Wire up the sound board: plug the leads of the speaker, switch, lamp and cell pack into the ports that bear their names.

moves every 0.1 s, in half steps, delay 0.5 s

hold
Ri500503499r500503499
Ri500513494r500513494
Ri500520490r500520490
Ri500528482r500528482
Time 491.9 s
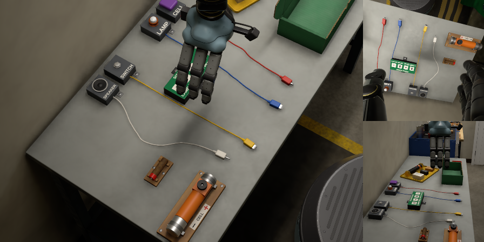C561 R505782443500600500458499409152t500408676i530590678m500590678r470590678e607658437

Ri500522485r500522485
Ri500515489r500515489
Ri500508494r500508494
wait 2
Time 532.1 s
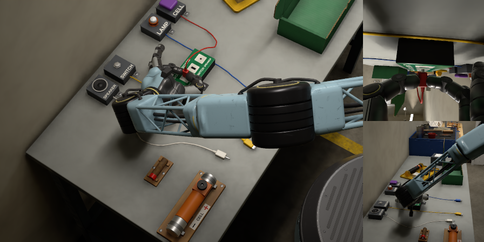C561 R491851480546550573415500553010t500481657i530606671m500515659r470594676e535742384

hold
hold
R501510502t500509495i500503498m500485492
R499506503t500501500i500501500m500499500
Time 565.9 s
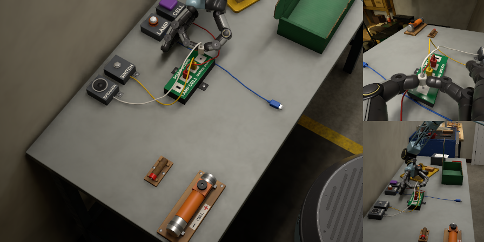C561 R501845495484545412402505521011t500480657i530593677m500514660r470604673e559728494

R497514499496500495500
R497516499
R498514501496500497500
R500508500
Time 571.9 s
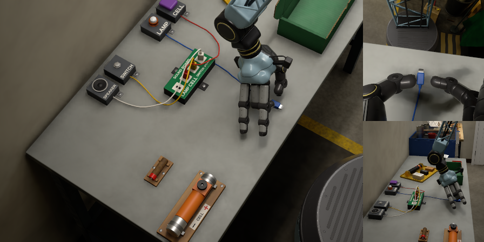C561 R551855459541586468449493415026t500474657i530624657m500524660r470625657e561691450

R498512501
R498512501
R500512500501500502500
R500510500
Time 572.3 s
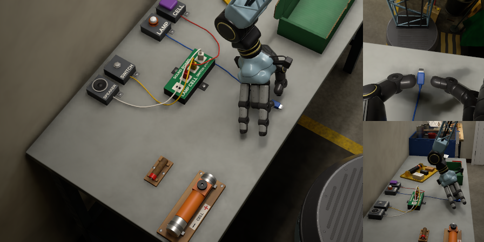C561 R551855459540586468449493415026t500474657i530624657m500524660r470625657e561691450

R501510502
R498512501
R500512500
R500510500
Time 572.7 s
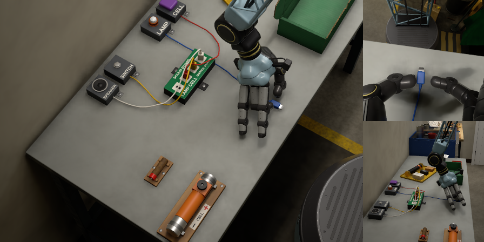C561 R550858459540586469449493415026t500474657i530624657m500524660r470625657e560692451

R500508500
R500506500
R500506500
R500508500
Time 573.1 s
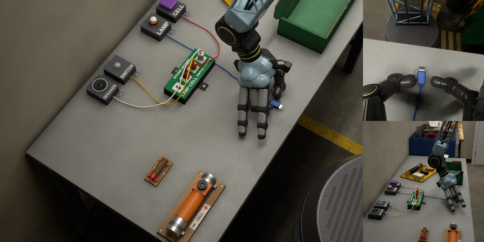C561 R550860459539586469449493415026t500474657i530624657m500524660r470625657e559694452

R500508500
R500500500t500500501
hold
hold
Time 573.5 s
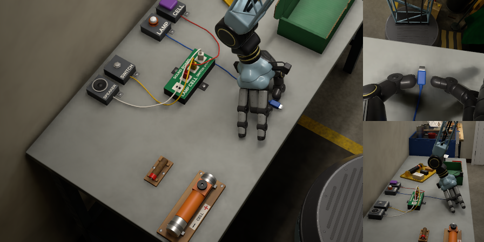C561 R550862459539587469449493415026t500474657i530624657m500524660r470625657e558695452

hold
hold
hold
R502504499t500500501m500499500
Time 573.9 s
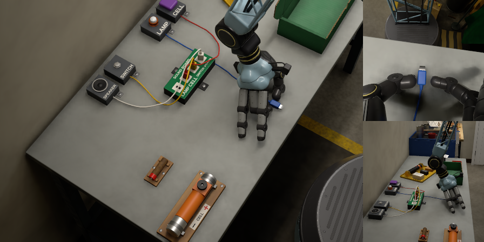C561 R550862459539587469449493415026t500475658i530624657m500524660r470625657e558695452

R502506499t500504500m500496500
Rm500495500
hold
Rt500503501m500495500
Rm500495500
Rt500502501
Rt500498501m500499500
Rt500500499i500499500m500498499r500498502
Rt500502499i500496504m500495497r500493506
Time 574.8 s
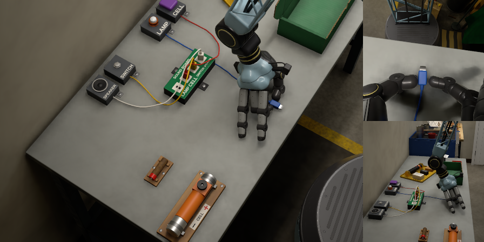C561 R550862460539587469449493415018t500478657i530624657m500519660r470625656e558695452

Rt500503499i500492507m500493496
Ri500491507r500493506
Rt500504499i500491507m500493497r500493506
Ri500492505m500494498r500493506
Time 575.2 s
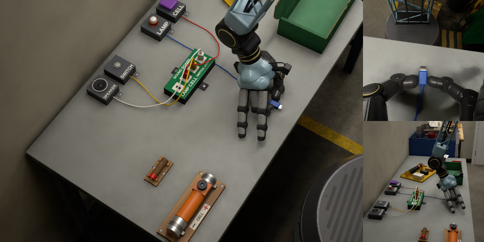C561 R550862460539587469449493415015t500479657i530624658m500516660r470625656e558695452

R500502500t500506498i500495503m500492496r500493506
R495486503t500511495i500499501m500484491r500493506
R487468506503500501500t500515492i500495503m500477485r500492506
R481450511507504501500i500494504r500492506
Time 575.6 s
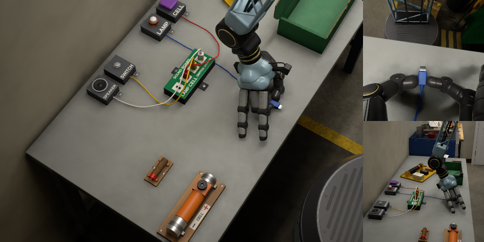C561 R550862459539587468449492415013t500479656i530614666m500515659r470623658e558695453

R476440514514510502500t500512494i500495503m500480489r500492506
R471442514521516503500t500509497i500494503m500486493r500492505
R471446514529522504500t500508497i500496502r500492505
R470450516530524503500t500510496m500484492r500492505
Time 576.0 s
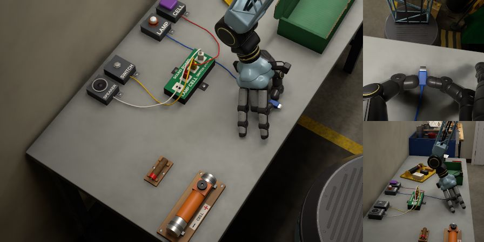C561 R549859460538587469449492415011t500480656i530610669m500514659r470617663e560693452

R470450516530522503500t500511494i500497501m500481489r500492505e525464431
R470450516531522505500t500513493m500479487r500493504e524468429
R469450514531522505500t500514492i500497501m500477485r500496502e523472432
R470450516530522503500t500515492i500496501m500476485e520478435
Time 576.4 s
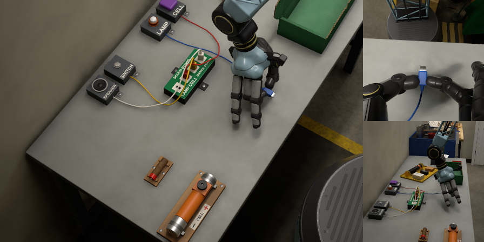C561 R543847463533592478439503421011t500480657i530601674m500514660r470607670e567683443

R468452517530522503500r500499500
R466454516531522505500r500498501
R463454515531522505500
R461458516531522505500r500497501
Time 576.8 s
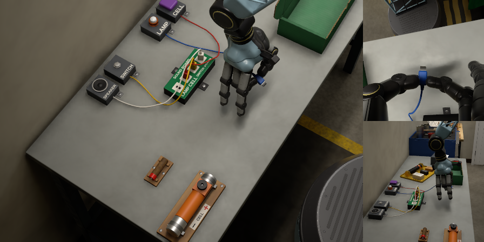C561 R536836467526596494426516435010t500481657i530598675m500514659r470600675e573676429

R457462516532522503500
R451466514532522503500
R448472511533522504500
R447480509531522505500e467540425
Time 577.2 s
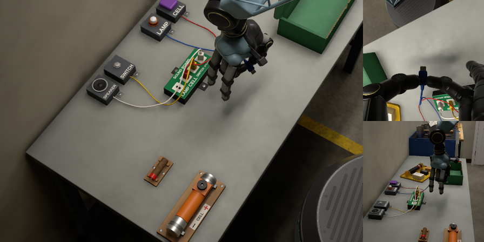C561 R529826471523597510415525453010t500481657i530595676m500514660r470598675e576674417

R442488508531522505500e458552425
R438496505532522503500
R439504502532522503500
R441508501531522505500
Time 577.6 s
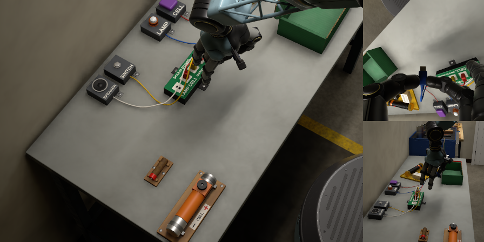C561 R519819474523593528408530475010t500481657i530595676m500514660r470595676e574677404

R441512501531520505500
R441516501531520505500
R442520499531522505500
R445524497531522505500
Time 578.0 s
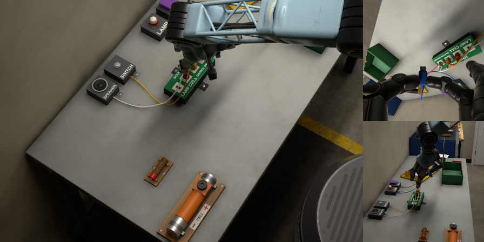C561 R506817475526586544405530498010t500481657i530595676m500514660r470595676e564689389

R451532494531522505500
R455538493531522505500
R460544495530522503500
R471550496530522503500
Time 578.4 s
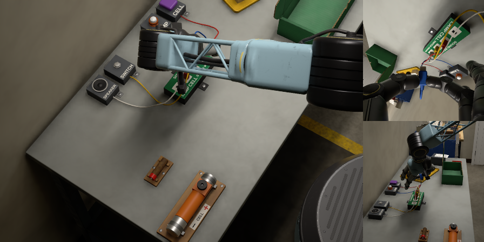C561 R494820475531576557405524520010t500481657i530595676m500514660r470595676e554708378

R484556494530522503500e470622479
R493560494529518504500e478612482
R497560495524514504500
R501550497512510503500
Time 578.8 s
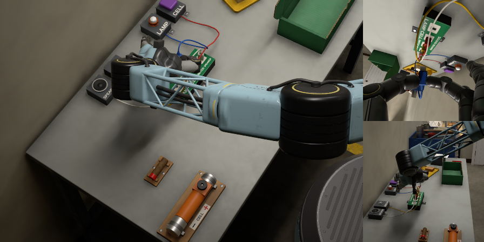C561 R484827474539563567410514540010t500481657i530595676m500514660r470595676e544731371

R504538498
R502520499i500499501m500476486r500498501
R502508499t500511495i500497502m500481490r500496502
Rt500508497i500495502m500486494r500495502
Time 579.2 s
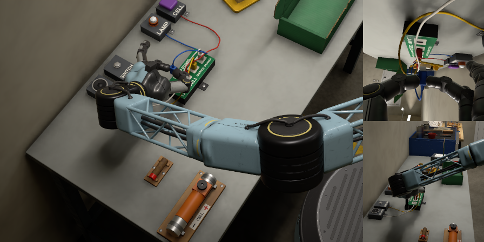C561 R482839473548551572416501555010t500481657i530595676m500514660r470595676e539754368

Rt500507497i500498501m500487494r500498501
hold
R500504500i500503499r500502499
R500514500501502502500
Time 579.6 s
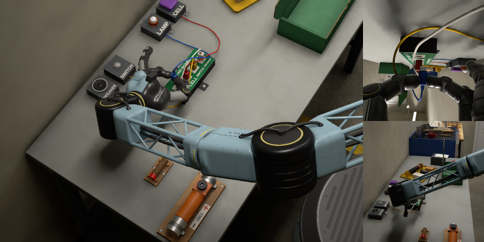C561 R482845472549550572417500556010t500481657i530594676m500514660r470594677e538758369

R504520500503504501500
R506518499
R506510495
R510504493
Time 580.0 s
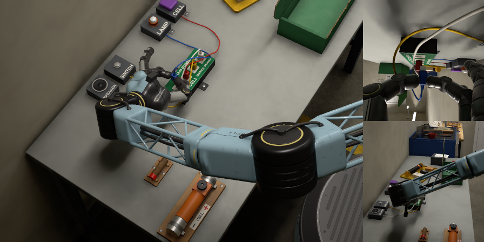C561 R482845472549550572417500556011t500480658i530592677m500515661r470592677e538759369

R510504493
R505504496
R500506500
R501508502
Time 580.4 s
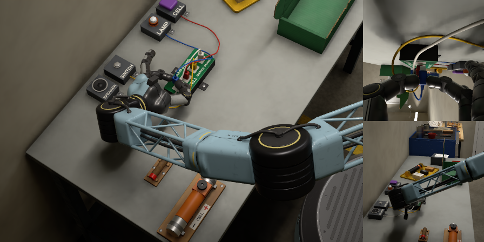C561 R483849472550549571418499558011t500480658i530593677m500515661r470593677e537761369

R501506502
hold
Rt500510495i500501499m500484491r500501499
Rt500511494m500481489
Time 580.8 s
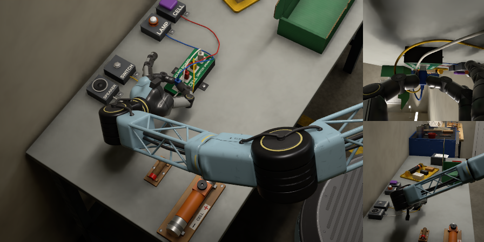C561 R485850471550549571418499558011t500480658i530593677m500515661r470593677e538761368

Rt500513493m500479487
R503504501t500516491i500501500m500474483r500501500
R504506503t500518489m500471480
R502510504
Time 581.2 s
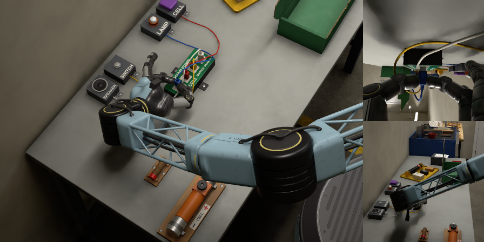C561 R485850471550549571418499558011t500481657i530594676m500515660r470594676e538762368

R502512504
R502514504t500518490
R502516504
R502516504
R502518504
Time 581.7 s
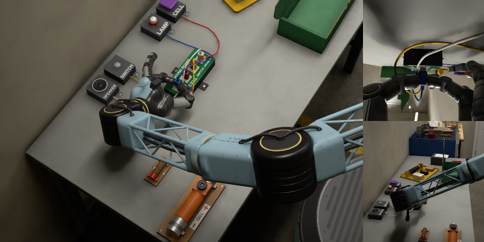C561 R485850471550549571418499558010t500481657i530595676m500514660r470595676e538762368

R502520504
hold
hold
R502508504t500516491i500502499m500474483r500502499
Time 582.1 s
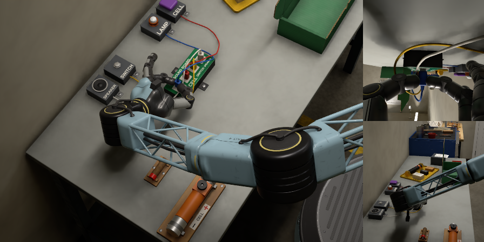C561 R485851471550549571418499558010t500481657i530595676m500514660r470595676e538762368

R501506502t500506496i500513493m500488492r500513493
R501504502t500492501i500524485m500508499r500517491
R500502500t500487501i500522486m500516500r500522486
R497490495t500485502i500516489m500518501r500519487
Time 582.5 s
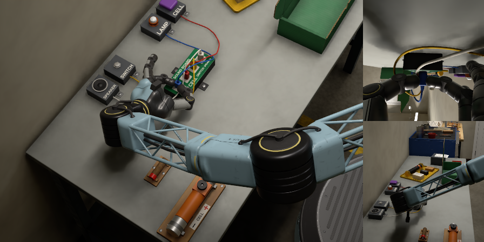C561 R485852471550549571418499558010t500481657i530595676m500514660r470595676e538763368

R492474488t500487501i500510493r500514489
R480462472t500490501i500506495m500505501
R470456455t500498500i500503497e506490489
R471446438t500502500i500502498m500499500
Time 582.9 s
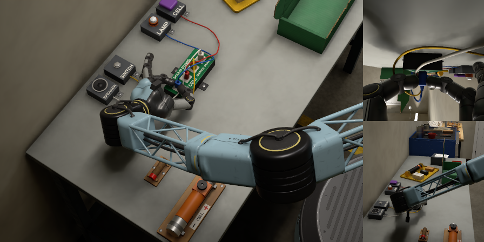C561 R485852471550550571418499558020t500476657i530614665m500519659r470611668e538763368

R485438430
R516432435
R547430445500502500500
R566430453
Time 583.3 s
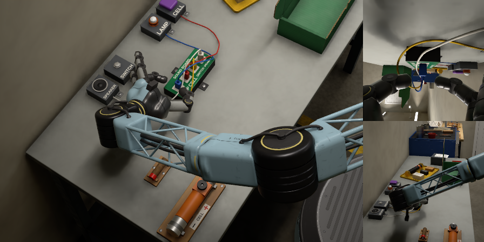C561 R481845465549549571418499557045t500464658i530622660m500532660r470624657e539760366

R572434460
R563444466e552444451
R555454472e545458459
R543466478e533470471
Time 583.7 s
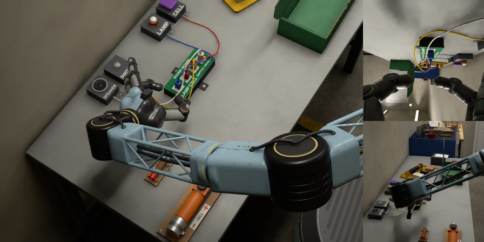C561 R483832452549550571418499557041t500467658i530623659m500531660r470625657e546749357

R531474486
R514486493
hold
R500500500
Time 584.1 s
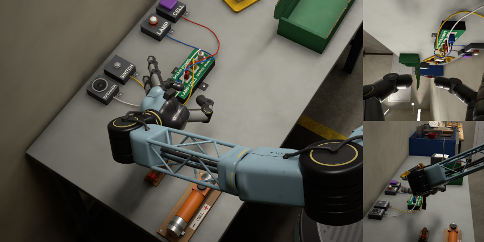C561 R497819444549550571418498558041t500467658i530623659m500531660r470625657e557736347

hold
hold
hold
hold
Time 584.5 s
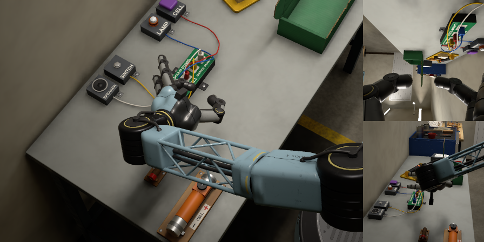C561 R501816442550550571418499558041t500467658i530623659m500531660r470625657e561733344

hold
hold
hold
hold
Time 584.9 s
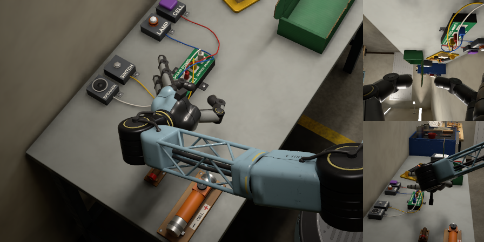C561 R501816442550549571419499558041t500467658i530623659m500531660r470625657e561733344

hold
hold
hold
hold
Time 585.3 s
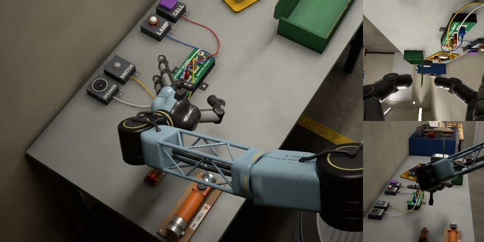C561 R501816442550549571419499558041t500467658i530623659m500531660r470625657e561733344

done
